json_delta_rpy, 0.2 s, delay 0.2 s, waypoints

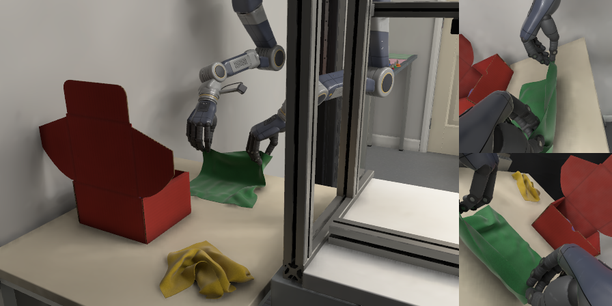R 349 -184 90, 7 1 -100, 96 26 7, 0, tips 16 42 123, 21 56 125, 4 56 124, -13 53 122, -28 55 110. L 350 2 88, -5 -11 -99, -49 87 -7, 0, tips 15 -43 122, 20 -56 125, 4 -57 124, -13 -54 122, -28 -56 109. Base. Camera 1452 559 549, -81 -49 -34, -51 86 -3

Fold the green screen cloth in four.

{"right": {"position": {"x": 26.7, "y": 1.4, "z": 5.4}, "rotation": {"roll": -0.1, "pitch": 0.1, "yaw": 0.0}, "thumb": {"thumb_x": 0.1, "thumb_y": 2.8, "thumb_z": -0.9}, "index": {"index_x": -0.2, "index_y": -2.7, "index_z": -0.9}, "middle": {"middle_x": 0.0, "middle_y": -0.1, "middle_z": 0.0}, "little": {"little_x": 0.1, "little_y": 0.8, "little_z": 0.0}}, "left": {"position": {"x": 27.2, "y": 0.9, "z": 5.7}, "rotation": {"roll": 2.7, "pitch": 1.6, "yaw": -0.9}, "grip": 0.01, "thumb": {"thumb_x": 0.4, "thumb_y": -1.4, "thumb_z": -0.5}, "index": {"index_x": -0.1, "index_y": 1.7, "index_z": -0.6}, "middle": {"middle_x": 0.0, "middle_y": -1.2, "middle_z": -0.1}, "ring": {"ring_x": 0.0, "ring_y": -0.8, "ring_z": 0.0}, "little": {"little_x": 0.1, "little_y": -0.9, "little_z": 0.0}}, "base": {"forward": 0.4, "left": 0.3, "turn_left": 0.0}}
